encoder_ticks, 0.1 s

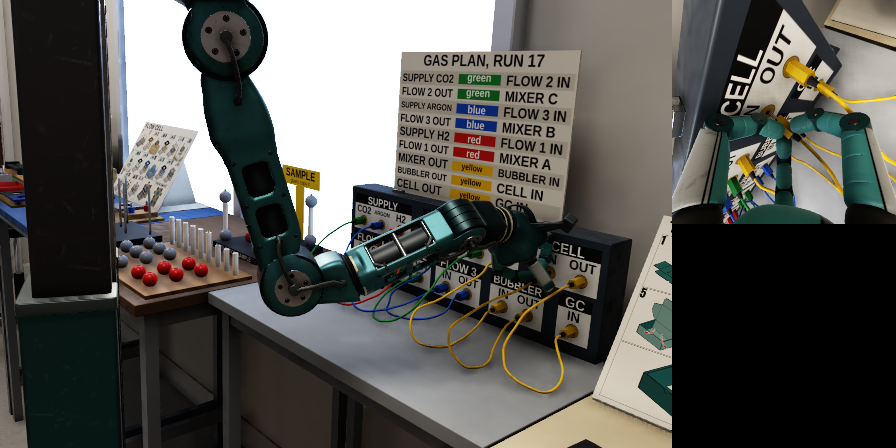R joints 7 10 105 43 -39 141, 623 22 131, 67 21 -71, -67 -23 -70, 11, tips 0 -9 133, 15 8 137, -14 8 137. Torso joints 725. Base. Camera -50 -882 456, 31 93 -22, 95 -31 3
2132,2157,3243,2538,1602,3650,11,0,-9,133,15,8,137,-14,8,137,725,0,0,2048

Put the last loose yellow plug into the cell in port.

2129,2166,3230,2549,1605,3640,0,0,-8,133,5,3,130,-3,2,130,725,0,0,2048
